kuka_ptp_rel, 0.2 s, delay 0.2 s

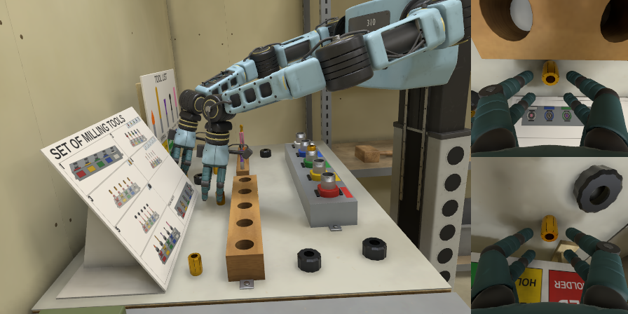R joints 77 11 -100 40 80 -55 -57, 682 -147 39, 34 0 -94, -2 100 0, 44, tips 19 -30 131, 19 30 131, -19 30 131, -19 -30 131. L joints 77 14 -98 58 79 -66 -55, 600 76 37, 17 -4 -98, 23 97 0, 44, tips 19 31 131, 19 -30 131, -19 -29 131, -19 30 131. Torso joints 717. Base. Camera 681 896 376, -17 -94 -29, -98 20 -9

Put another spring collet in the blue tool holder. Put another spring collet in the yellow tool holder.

R: PTP_REL {A1 0.00, A2 -0.30, A3 -0.06, A4 -0.31, A5 -0.12, A6 -0.26, A7 0.63}
R: GRIP(18.6)
R: SET_thumb({thumb_x 0.0, thumb_y -0.4, thumb_z -0.8})
R: SET_index({index_x 0.0, index_y 0.5, index_z -0.8})
R: SET_middle({middle_x 0.0, middle_y 1.6, middle_z -0.8})
R: SET_ring({ring_x 0.0, ring_y -1.6, ring_z -0.8})
L: PTP_REL {A1 -0.05, A2 -0.53, A3 0.18, A4 -1.12, A5 0.56, A6 -0.50, A7 -1.32}
L: GRIP(5.3)
L: SET_thumb({thumb_x 0.0, thumb_y -4.6, thumb_z 0.2})
L: SET_index({index_x 0.0, index_y 3.5, index_z 0.2})
L: SET_middle({middle_x 0.0, middle_y 3.8, middle_z 0.1})
L: SET_ring({ring_x 0.0, ring_y -3.4, ring_z 0.2})
